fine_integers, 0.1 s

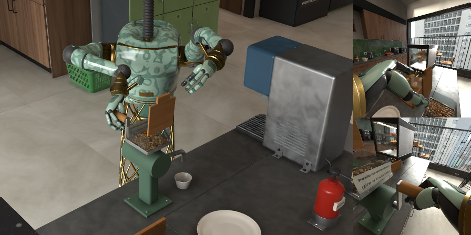R 517 -48 233, 40 41 -82, 71 -70 0, 0, tips 11 42 101, 17 36 103, 3 41 103. L 586 160 429, 30 -73 -61, -95 -18 -25, 74, tips 13 5 104, 17 -80 107, 4 -84 106. Camera 1958 132 1083, -87 0 -49, -2 100 3
51672,-4841,23283,-25808,-10771,-8138,0,1067,4153,10083,1727,3583,10309,301,4129,10289,58620,16018,42906,18492,-17279,11317,7422,1279,471,10442,1729,-8043,10675,383,-8379,10554

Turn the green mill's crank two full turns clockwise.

55608,-8985,21225,-25789,-10783,-8166,0,1882,7037,7997,1430,1479,8841,449,3115,9689,58826,15690,42753,18501,-17280,11285,7509,1273,540,10480,1753,-8393,10528,387,-8396,10554
